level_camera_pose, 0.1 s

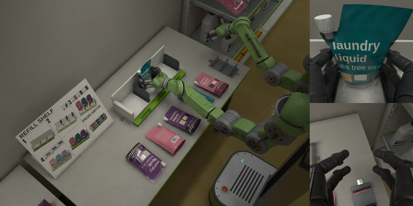R 336 1197 1312, -43 71 55, 78 0 62, 46, tips 19 -30 147, 18 31 147, -18 31 147, -18 -30 147. L -58 1263 1049, -74 30 60, 63 0 78, 77, tips 18 47 147, 18 -46 147, -18 -47 147, -18 46 147. Base. Camera 2195, 0 83 56, 100 0 0
R584799578457571555578500562046t500500500i500500500m500500500r500500500 L486816512426530560563500578077t500500500i500500500m500500500r500500500 B500500500

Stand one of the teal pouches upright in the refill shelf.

Rr500500501 L486816512426530560563500578078t500503501i500497501m500498501r500503501
